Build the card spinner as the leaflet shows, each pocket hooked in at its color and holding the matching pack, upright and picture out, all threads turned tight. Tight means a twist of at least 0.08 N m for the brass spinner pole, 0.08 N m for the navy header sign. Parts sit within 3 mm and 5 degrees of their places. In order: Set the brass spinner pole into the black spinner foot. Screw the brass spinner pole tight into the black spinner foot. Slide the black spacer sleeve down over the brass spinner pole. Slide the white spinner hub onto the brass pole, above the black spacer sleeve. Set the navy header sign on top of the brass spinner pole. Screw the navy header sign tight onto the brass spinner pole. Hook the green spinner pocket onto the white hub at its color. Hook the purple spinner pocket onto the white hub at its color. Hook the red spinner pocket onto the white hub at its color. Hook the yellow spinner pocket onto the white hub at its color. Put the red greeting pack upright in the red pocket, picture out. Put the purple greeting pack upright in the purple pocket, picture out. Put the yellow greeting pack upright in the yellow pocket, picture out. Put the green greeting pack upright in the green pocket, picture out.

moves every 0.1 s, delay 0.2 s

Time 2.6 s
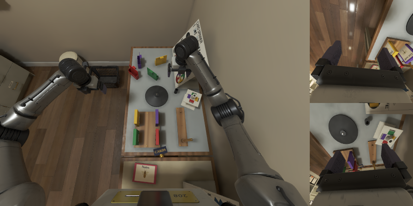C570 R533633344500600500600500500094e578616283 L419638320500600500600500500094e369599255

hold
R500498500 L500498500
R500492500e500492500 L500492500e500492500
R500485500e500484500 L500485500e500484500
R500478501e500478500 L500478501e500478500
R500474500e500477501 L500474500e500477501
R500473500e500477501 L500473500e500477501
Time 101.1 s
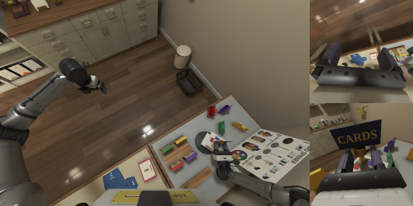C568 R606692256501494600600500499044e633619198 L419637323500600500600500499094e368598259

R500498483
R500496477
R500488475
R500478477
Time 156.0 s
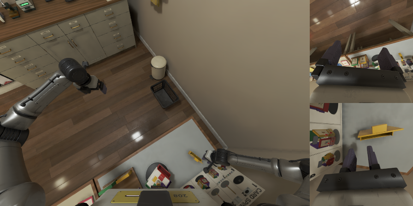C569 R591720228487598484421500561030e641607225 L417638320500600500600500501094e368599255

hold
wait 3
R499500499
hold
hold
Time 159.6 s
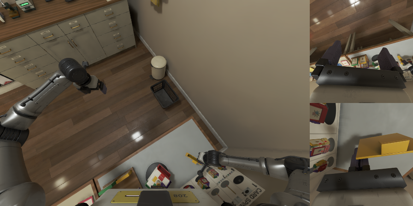C569 R579722225490598482412500548002e636615227 L417638320500600500600500501094e368599255

R450464499500478500500
R450464499500478500500e477518527
R450465499500478500500
R450467500500477500500
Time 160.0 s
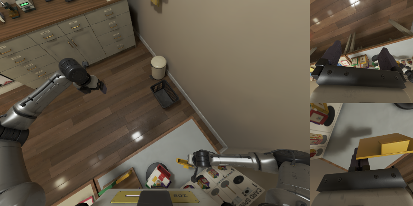C569 R559707224496598480402500518002e632619233 L417638320500600500600500501094e368599255

R448471499499476500500
R446478499499476500500
R444486499500475500500
R441493499500474501500
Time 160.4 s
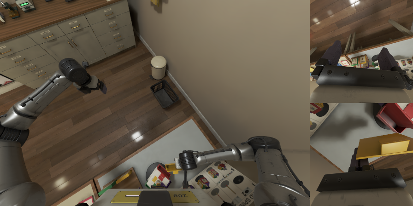C569 R538694224504598479401500485002e617629246 L417638320500600500600500501094e368599255

R440498499500473500500
R440501500500474500500
R443506500499475500500
R451516500499478501500
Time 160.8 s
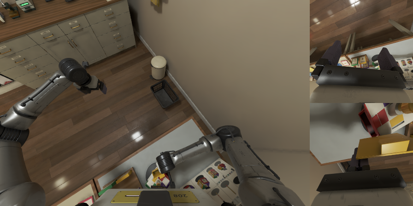C569 R513692223511598483414501449002e588639259 L417638320500600500600500501094e368599255

R461526499500482501500
R474534498500488501500
R486537496500492500500
R497532495500495500500
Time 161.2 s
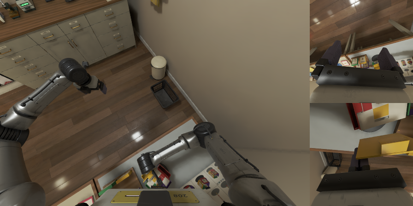C569 R494699223516598486433500426002e563642263 L417638320500600500600500501094e368599255

R503522493500497501500
R506511493
R506504495
hold
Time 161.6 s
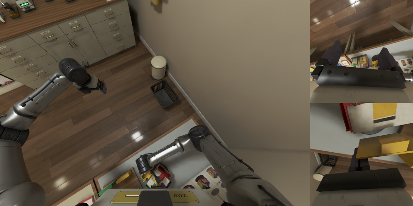C569 R493711220516598487438500422002e557645260 L417638320500600500600500501094e368599255

hold
hold
R504502497502500502500
R506505495503500504500
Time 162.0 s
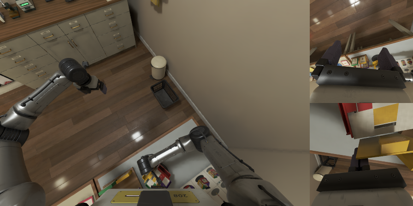C569 R494712219516598487438500422002e558645259 L417638320500600500600500501094e368599255

R507505494504500505500
R505503495503500505500
R503503497502500503500
R503504498
